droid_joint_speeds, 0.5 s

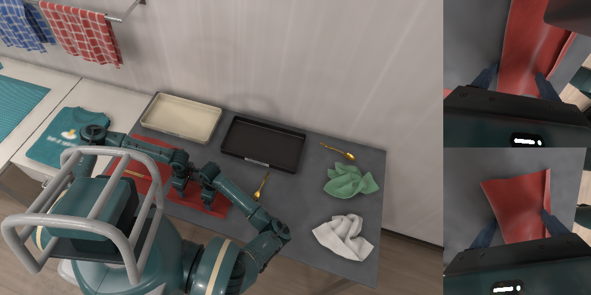R joints 44 22 -64 106 -130 105 160, 382 -62 20, 0 -1 -100, -100 1 0, 94. L joints 79 25 -104 104 76 -75 -9, 393 62 20, 0 0 -100, -100 1 0, 82. Torso joints 445. Base. Camera -62 -287 1122, 52 21 -83, 34 -94 -3

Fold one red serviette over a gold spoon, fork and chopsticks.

[-0.01, 0.00, -0.01, -0.01, -0.01, -0.02, -0.01, 0.18, -0.01, 0.00, -0.01, 0.01, -0.04, 0.01, 0.02, 0.28, 0.000, 0.000, 0.000, 0.000]
